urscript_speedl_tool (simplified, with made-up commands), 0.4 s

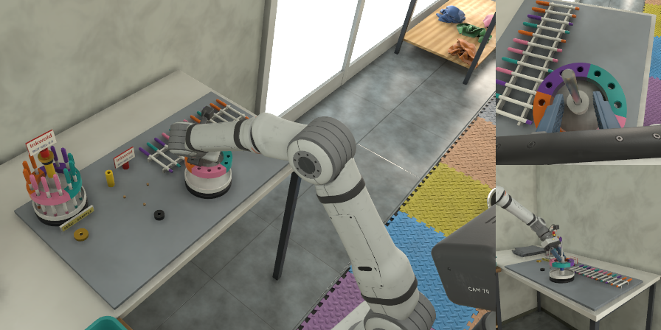R -50 907 950, 21 77 61, 94 1 -33, 40. Base. Camera 1033, 4 70 71, 100 -6 0

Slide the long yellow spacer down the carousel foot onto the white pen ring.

speedl(in_tool([-0.011, 0.000, -0.044, 0.00, 0.00, 0.00]), a=5)
rq_move(163)
set_base([0.000, 0.000, 0.000])
